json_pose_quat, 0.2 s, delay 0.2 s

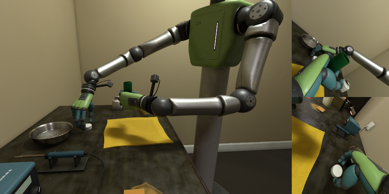R 706 -128 27, 0 0 -100, 66 75 0, 52, tips 15 14 124, 24 81 125, 6 81 125, -10 40 66, -21 39 59. L 532 -72 165, -30 -95 0, -95 30 0, 0, tips 5 -24 122, 19 -32 77, 5 -32 74, -10 -28 70, -20 -32 61. Camera 820 576 334, -50 -82 -26, -85 52 1
{"right": {"position": [0.706, -0.128, 0.027], "rotation": [0.003, 0.351, 0.936, -0.001], "gripper": 0.052, "thumb": [0.015, 0.014, 0.124], "index": [0.024, 0.081, 0.125], "middle": [0.006, 0.081, 0.125], "ring": [-0.010, 0.040, 0.066], "little": [-0.021, 0.039, 0.059]}, "left": {"position": [0.532, -0.072, 0.165], "rotation": [0.572, 0.417, -0.569, 0.418], "gripper": 0.000, "thumb": [0.005, -0.024, 0.122], "index": [0.019, -0.032, 0.077], "middle": [0.005, -0.032, 0.074], "ring": [-0.010, -0.028, 0.070], "little": [-0.020, -0.032, 0.061]}}

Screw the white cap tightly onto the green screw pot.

{"right": {"position": [0.706, -0.129, 0.012], "rotation": [0.004, 0.351, 0.936, -0.001], "index": [0.024, 0.080, 0.125], "middle": [0.006, 0.080, 0.125], "ring": [-0.010, 0.040, 0.067], "little": [-0.021, 0.039, 0.058]}, "left": {"thumb": [0.005, -0.023, 0.122], "middle": [0.005, -0.032, 0.072], "ring": [-0.010, -0.029, 0.067], "little": [-0.019, -0.032, 0.060]}}
